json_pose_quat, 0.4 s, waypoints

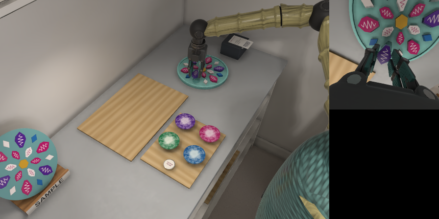R 773 -401 871, -1 1 -100, -91 -41 1, 33. Base. Camera 142 542 1823, 45 -51 -74, -75 -66 0
{"arm": {"position": [0.773, -0.401, 0.871], "rotation": [0.001, 0.840, -0.543, -0.008], "gripper": 0.033}, "base": [0.000, 0.000, 0.000]}

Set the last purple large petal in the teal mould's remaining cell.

{"arm": {"position": [0.771, -0.406, 0.851], "rotation": [0.001, 0.801, -0.598, -0.005], "gripper": 0.000}, "base": [0.000, 0.000, -0.001]}
